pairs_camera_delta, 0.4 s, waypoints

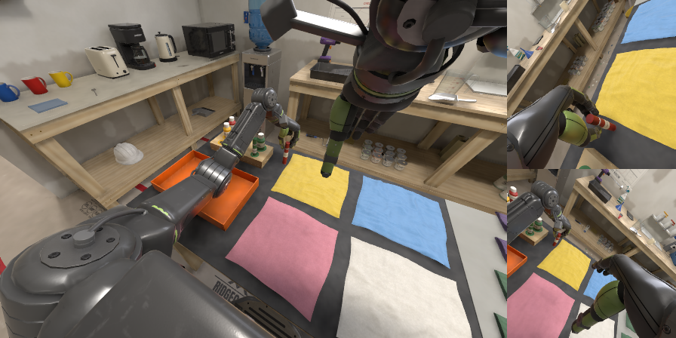R 138 -36 286, 0 71 71, 49 -61 62, 96, tips 15 -12 123, 21 106 124, 4 106 125, -13 107 122, -28 104 102. L 136 -98 688, 0 71 70, -93 25 -26, 17, tips 15 -30 124, 24 -62 125, 6 -62 125, -10 -41 66, -22 -39 59. Base. Head 30 45. Camera 520, 0 -71 -71

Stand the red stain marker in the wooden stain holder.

L: grip=-17 thumb thumb_x=+0 thumb_y=-3 thumb_z=+0 index index_x=+0 index_y=+4 index_z=+0 middle middle_x=+0 middle_y=+4 middle_z=+0 ring ring_x=+0 ring_y=+0 ring_z=+0 little little_x=+1 little_y=+0 little_z=-1 | base forward=+0 left=+0 turn_left=+0.0
